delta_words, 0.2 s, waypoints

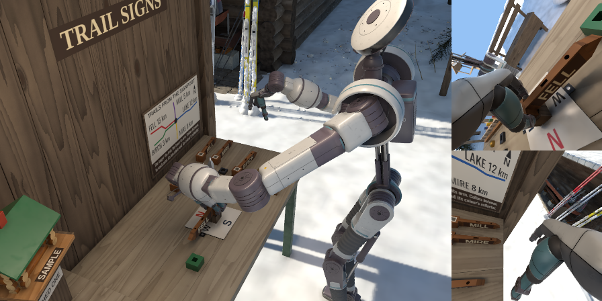R 147 1113 2038, -1 100 0, -57 -1 82, 85, tips 22 -14 152, 21 129 153, 8 54 93. L -98 1268 1425, 18 91 38, -90 -1 44, 38, tips 22 -26 153, 29 -84 154, 7 -85 154. Base. Camera 1347, -2 56 83, 100 3 0

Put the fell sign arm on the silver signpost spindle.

R left 13 down 10 near 17 cw 1 close 15t500509501i500483502m500500500 L right 1 down 1 near 1 tipaway 0 close 12t500501500i500499500m500499500 B500500500
